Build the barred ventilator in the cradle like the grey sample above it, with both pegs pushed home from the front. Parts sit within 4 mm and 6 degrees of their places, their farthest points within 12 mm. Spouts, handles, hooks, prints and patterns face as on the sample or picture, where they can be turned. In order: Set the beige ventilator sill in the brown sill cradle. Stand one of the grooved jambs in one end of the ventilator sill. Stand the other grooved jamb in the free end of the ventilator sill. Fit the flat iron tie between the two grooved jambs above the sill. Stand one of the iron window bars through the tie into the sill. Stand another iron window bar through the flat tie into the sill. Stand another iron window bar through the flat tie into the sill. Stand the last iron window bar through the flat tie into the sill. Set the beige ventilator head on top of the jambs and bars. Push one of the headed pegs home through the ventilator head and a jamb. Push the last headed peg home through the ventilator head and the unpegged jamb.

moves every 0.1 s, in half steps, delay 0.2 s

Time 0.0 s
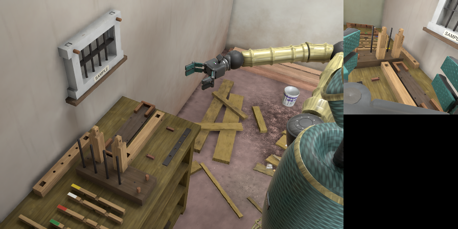C544 R535724543417506444445505583112e701703569

hold
R501496498
R501488498e500488500
R499476497e500476500
R499466497e500468500
R499458497e500462500
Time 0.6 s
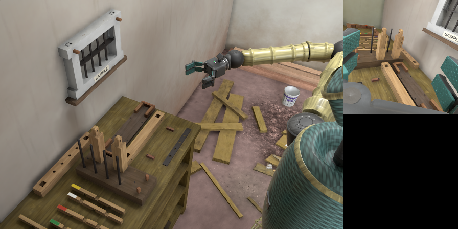C544 R535722543417506444445505583112e701702569

R501448498e500454500
R500448500e500452500
R500452500e500454500
R499456497e500456500
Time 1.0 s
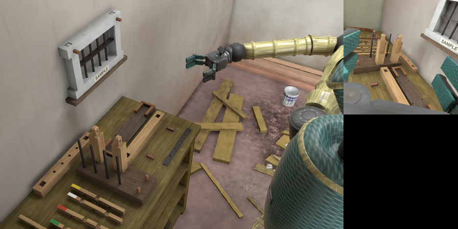C544 R535713543417506444445505583112e701694569

R499456497e500458500
R501460498e500460500
R500456500e500456500
R501454498e500456500
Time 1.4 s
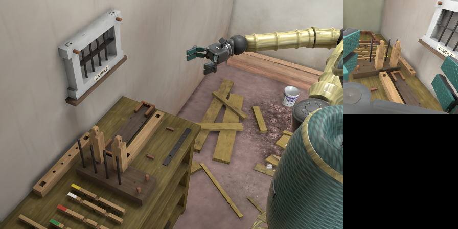C544 R535703543417506444445505583112e701684569

R499456497e500456500
R499460497e500460500
R498464499e500462500
R500464500e500466500
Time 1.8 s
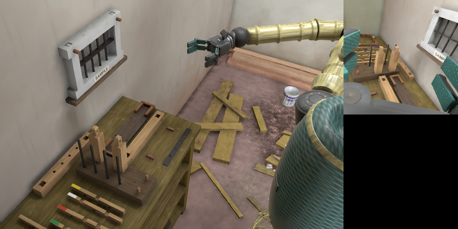C544 R535694543417506444445505583112e701675569

R501462498e500466500
R501462498e500462500
R499462497e500462500
R499464497e500466500
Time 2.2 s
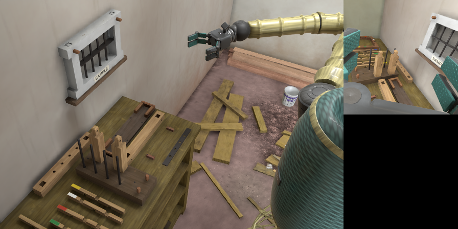C544 R535686543417506444445505583112e701667569

R501466498e500466500
R500464500e502464501
R500468500e499462502
R499478497e499472502
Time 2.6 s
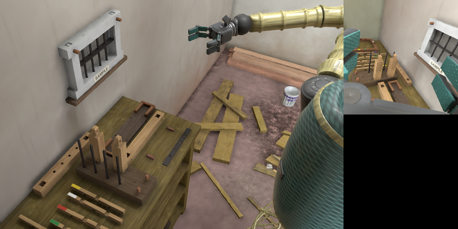C544 R535678543417506444445505583112e701659569

R499490497e497486501
hold
hold
hold
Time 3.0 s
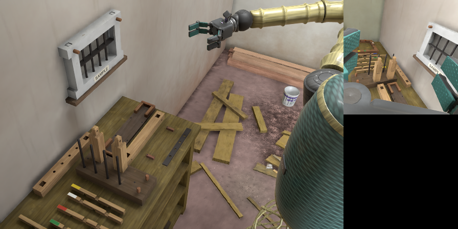C544 R535674543417506444445505583112e701653569

hold
B501500502
B503500509
B507500522
R495500497 B511500535
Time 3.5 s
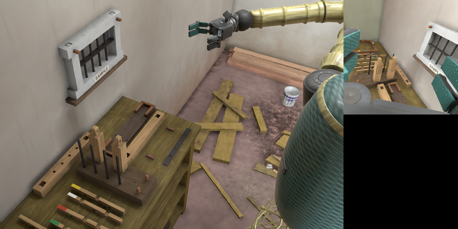C544 R535674543417506444444505583112e701653569

R491500495 B515501546
R492500494 B518501556
B520501564
B522502570
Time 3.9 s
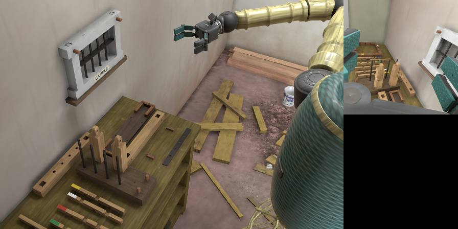C544 R517674532423506437437505577112e680653574

R500498491 B524502575
B525502576
B525502574
B523502571
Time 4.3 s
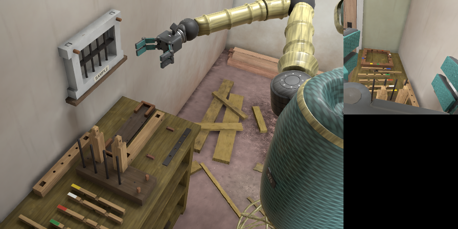C544 R483674503438506422422506562112e633653578

B521502566
B519501559
B517501549
R507496490 B513501539
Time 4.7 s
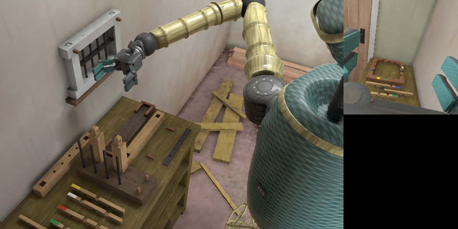C544 R455675466456506410410506544112e586652571

B509501528
R508496498 B505500515
R505496503
hold
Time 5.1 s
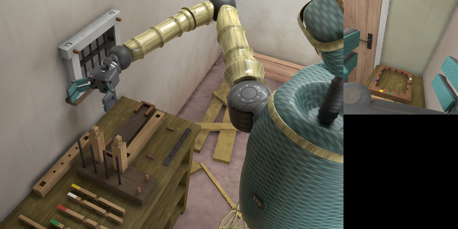C544 R443675441468507406406505533112e560652563

R499502506
hold
hold
hold
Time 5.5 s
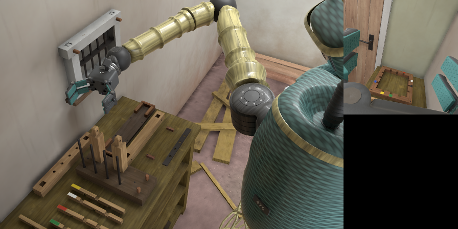C544 R444673439468507405405505532112e559652562

hold
R494504511
Re503520504
Re501532503
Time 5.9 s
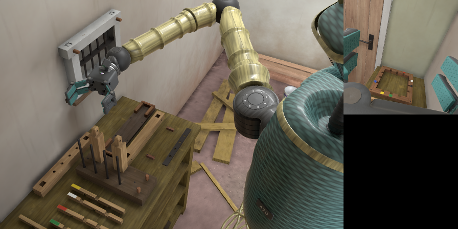C544 R444674440468506405405505532112e559653562

Re501536503
Re501538503
Re501540503
Re499540502
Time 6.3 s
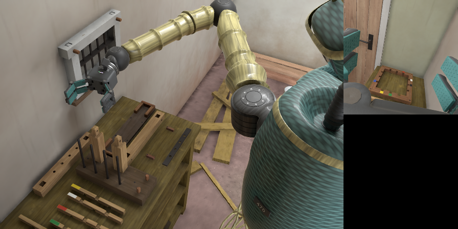C544 R443675441468506405405506532112e560658563

Re501544503
Re501544503
Re501540503
Re501540498
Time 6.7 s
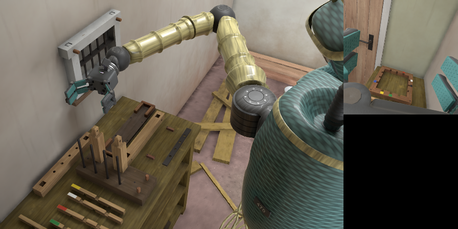C544 R444674440468506405405505532112e560666564

Re500542500
Re499540497
R498500504e499542497
Re496538495
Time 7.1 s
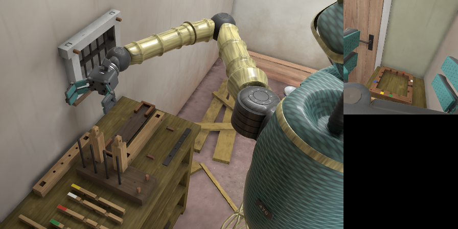C544 R444674440468506405405505532112e560675564

Re497534496
hold
hold
hold
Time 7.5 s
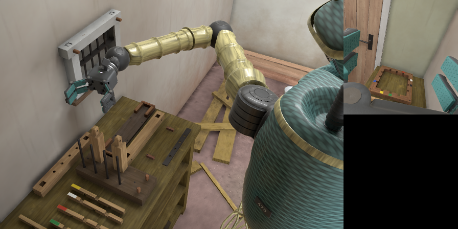C544 R443674441468506405405506532112e559683563

hold
hold
R491520504503500499500
R478544511505502498500
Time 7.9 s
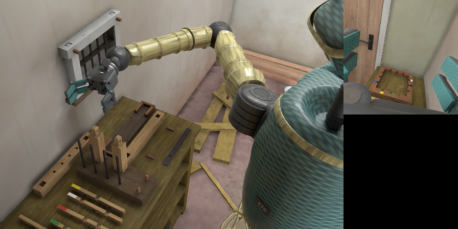C544 R444674440468506405405505532112e559683563

R464570517515504497500
R454588523526506494460
R449594523534506491460
R450592517537508490460
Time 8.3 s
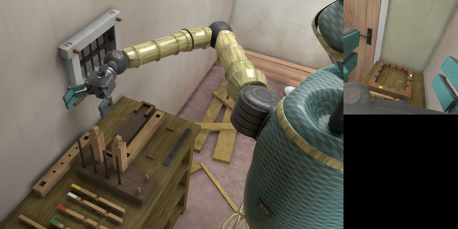C544 R440683442467512406406505534112e557681563

R449592511538510489460
R447590510538510489476e439440488
R446588512538508489500
R443588513537508490500
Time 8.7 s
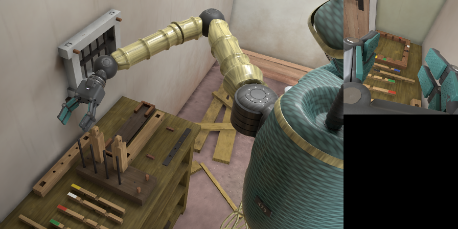C544 R428703447464537414408502539071e547667562

R442588514538508489500
R443588517538508489500
R446590521538506489500
R449590527538506489500
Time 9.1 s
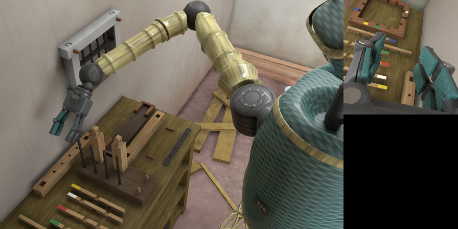C544 R415723451464561430410499544055e531658557

R453592532539504487500
R460592537539504487500
R469592545536502488500
R480590550536502488500
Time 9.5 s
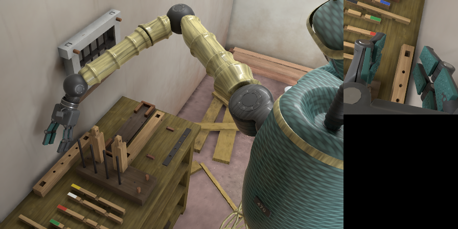C544 R404743457469581450411494546055e516661551

R490582552535502489500
R500572547532502490500
R508560545527502492500
R513550539523502492500
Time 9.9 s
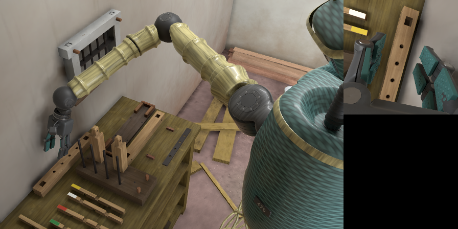C544 R398762467477594473411491545055e505668546

R516540534518502496500
R516532525513502498500
R515524519
R510514510503500499500
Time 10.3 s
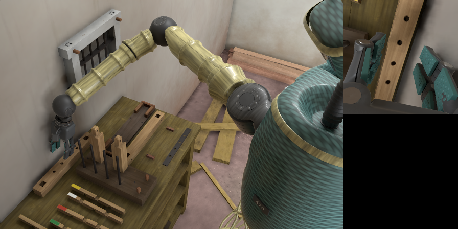C544 R400774477482598489411489544055e502670544

R508506502
hold
R505498496
hold
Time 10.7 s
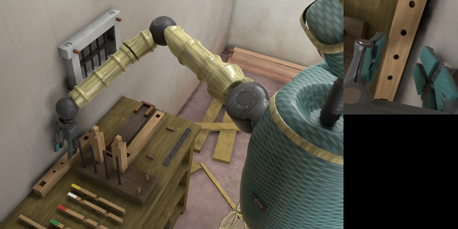C544 R401778481483598492411488544055e503670545

hold
hold
R503500495
R505500491
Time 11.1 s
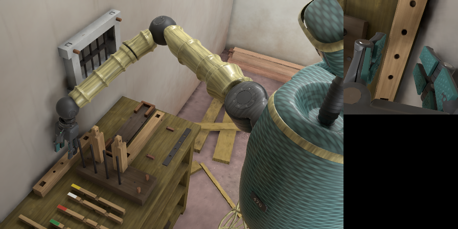C544 R402778481483598492411488544055e503670545

hold
hold
hold
R495516497
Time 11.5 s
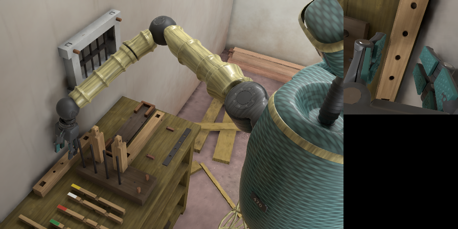C544 R402778480483598492411488544055e503670545

R490532497
R490544497
R494550499
R496550500
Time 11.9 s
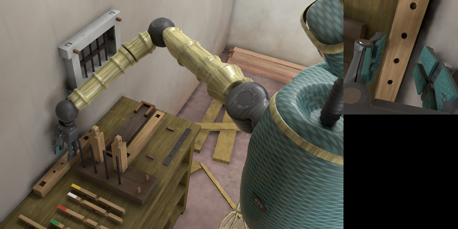C544 R401782480483598492411488544055e501671544

R498548499
R499542497
R501534498
R502520496
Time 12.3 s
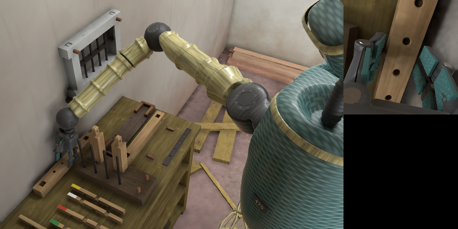C544 R399792480483598492411488544055e498675541

R501508498
hold
hold
R504498497500500500474
